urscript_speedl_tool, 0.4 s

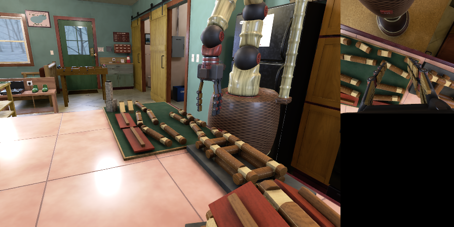R 157 226 799, 0 100 -1, 71 -1 -71, 66. Camera 331, 0 30 95, 100 -1 0

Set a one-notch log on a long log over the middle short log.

speedl(in_tool([0.052, -0.108, 0.063, 0.01, 0.00, 0.47]), a=5)
rq_move(127)
